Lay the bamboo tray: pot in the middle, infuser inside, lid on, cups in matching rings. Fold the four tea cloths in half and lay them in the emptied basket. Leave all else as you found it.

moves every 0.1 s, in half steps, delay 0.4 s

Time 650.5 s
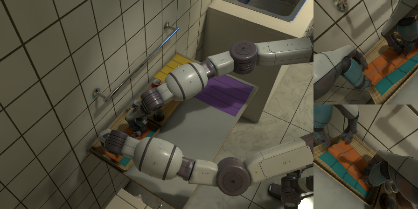C551 R470810456519598492411521541000t521551652i529569654m506566653e587730497 L439802426500600500565500424050t521478654i530408654m506407655e560756370

R496508503503498504500
R498506500503500504500t501502499i500497499m500501500
R500502498501500504500t501498501i501500500m500503501
R502500500501500504500t501491501i500505500m500508501
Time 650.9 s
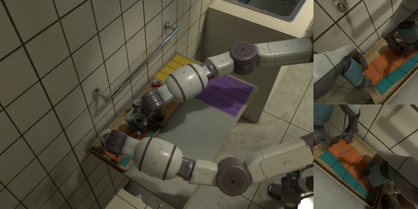C551 R469812456517598492410519540000t521551652i529569654m506566653e588731497 L439802426500600500565500424050t521478654i530408654m506407655e560756370

R502500500501500504500t501494502i500503501m500504501e502510514
R502500498503500504500t500492501i500506501m500506501
R502502500503500504500t500497500i500502500m500502500
R504500497503500506500t500495500i500504500m500505500
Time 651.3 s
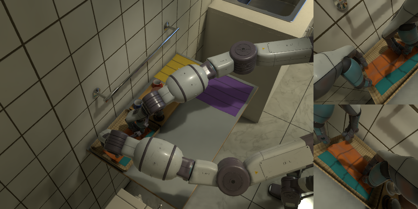C551 R469813456515599493410516540000t521549652i530569654m506568654e588731498 L439802426500600500565500424050t521478654i530408654m506407655e560756370

R502500500503500506500t500500499i499500500m499500500e505508518
R502500498503500506500t500497500i500503500m500503500
R502500500501500504500t500499500i500501500m500501500
R500494502501498504500t500495500i501505500m500505500
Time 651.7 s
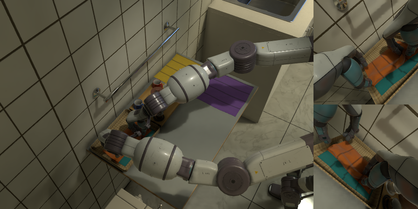C551 R469813456512599495409513540012t521542653i530574654m506575655e588733501 L439802426500600500565500424050t521478654i530408654m506407655e560756370

R500490502501498504500t500492500i500507500m500507500
R502482500503498504500t500492500i500508500m500508500
R502476500503496506500m500505500
R500474502503496506500e506498523
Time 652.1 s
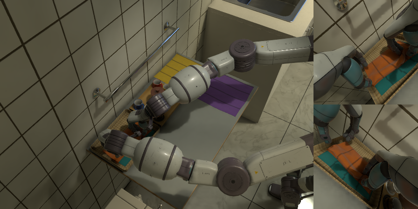C551 R470813456508600496409509540017t521539653i530577655m506577655e589734504 L439802426500600500565500424050t521478654i530408654m506407655e560756369

R501474504503496506500e506508523
R500476502503496506500e505504521
R500482502503496506500
hold
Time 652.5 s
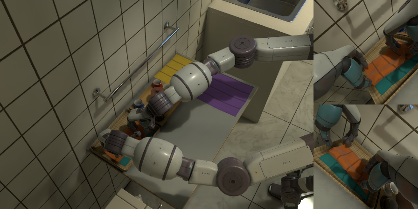C551 R470809456504600498408504538033t521531653i530585655m506585655e589731508 L439802426500600500565500424050t521478654i530408654m506407655e560756370

hold
hold
hold
R500502502t500501500i500498500m500499500 L502502502t500498500m500502500
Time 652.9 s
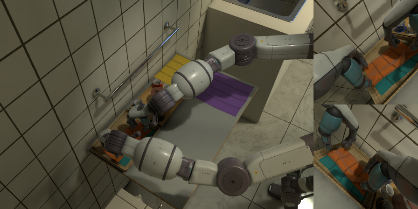C551 R470804457500600500407500536034t521531653i530585655m506585655e589732513 L439802426500600500565500424050t521478654i530408654m506407655e560757369

R499504504t501504500 L505506503t500496499m500501499
R497508509t500501500i500499500 L505510507500498502500t500492499i500503500m500503499
R497512509500498500500m500499500 L508514511502496502500t500497500i500502500m500503500
R498516510t500499500 L508516513502496502500t500498500i500504500m500504500
R498516510 L508516513502496502500i500501500m500499500
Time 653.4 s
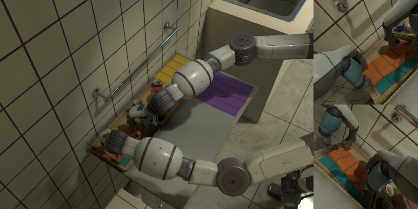C551 R470804457500600500407500536034t521531653i530585655m506585655e589732513 L439802426500600500565500424049t521477654i530408654m506407655e560757369

R498516510500498502500 L508518511t500494499i500503500m500501500
R499516508 L507518509500498502500t500498500i500501500m500502500
R499518506 L505520505500498500500t500497500i500504500m500504500
R499518504 L500520502m500504500
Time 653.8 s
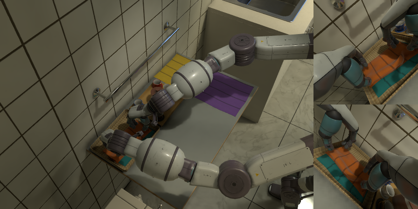C551 R469807459500600500406500535031t521532653i530584655m506584655e590733513 L441805428499600501567502425041t521472653i530410654m506411654e562760368

R500516500 L498516500i500504500m500503500
R500512498 L500514500t500498500i500501500m499500500
R500508500 L500508500t500501500m499500500
R500506500 L500504500t500499500
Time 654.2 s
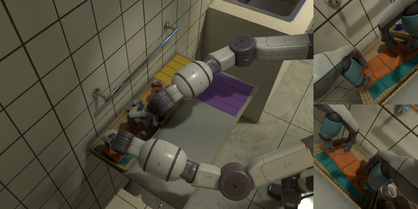C551 R469810461499600500406499534031t521532653i530584655m506584655e590735514 L442809430498600501568502427036t522469653i530413654m506413654e563763368

Lt500495499i500503500m500502500
Lt500501500i500499500m501500500
Lt500496500i500502500m501501500
Lt500502501i500499501
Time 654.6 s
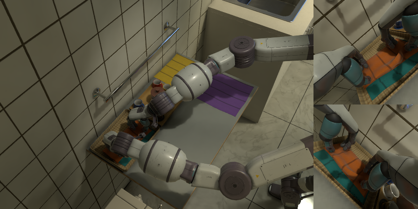C551 R469813461499600500406499534031t521532653i530584655m506584655e590736513 L442812430499600502568502427032t522468653i530416654m505415654e563764369

hold
R500504500 L500504500
R500508500 L500508500
R500510500 L500510500
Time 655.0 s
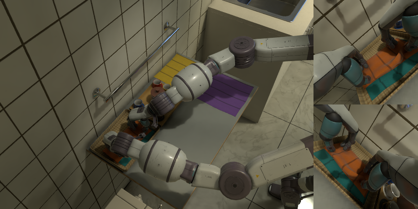C551 R469814461499600500406499534031t521532653i530584655m506584655e590736513 L442812430499600502568502427030t522466653i530416654m506416654e563764369

R500508500 L500510500
R500506500 L500508500
R500506500
L500506500t500501500
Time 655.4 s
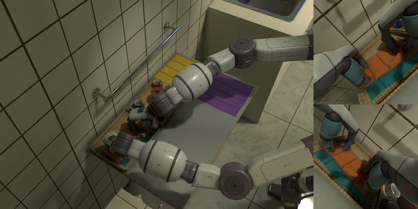C551 R469814461499600500406499534031t521532653i530584655m506584655e591737513 L442813430499600502568502427030t522467653i530416655m506416654e563764369

hold
hold
Lt500502500i500500499
hold
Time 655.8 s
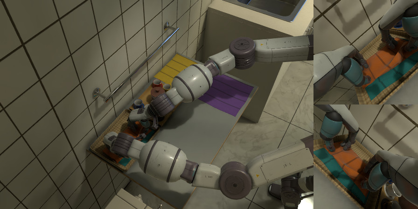C551 R469815461499600500406499534031t521533653i530584655m506584655e591737513 L442813430498600502568502427030t521467653i530416655m506416654e563764369

Rt500499501 L498504498
hold
L500504500
Rt500498500
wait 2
R500504500498500498500
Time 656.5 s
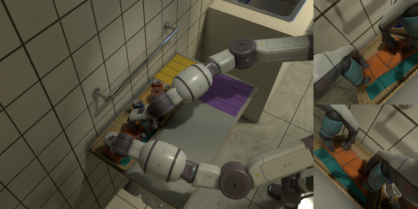C551 R469815461499600500406499534030t521533654i530584655m506584655e591737513 L442813430498600502568502427031t521468653i530416654m506416654e563764369

R500504500497500496500
R498504500499500496500
hold
R500502500t501498500 Lt500502501
L500506500
hold
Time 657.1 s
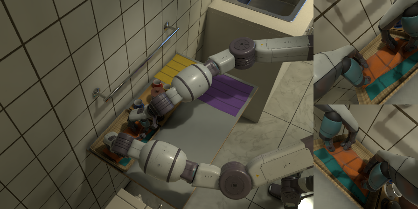C551 R469815461500600499406501534031t521532653i530584655m506584655e591737512 L442813430498600502568502427031t521468653i530416654m506416654e563764369

R500504500
Rt500500501 L500506498
Ri500499500
hold
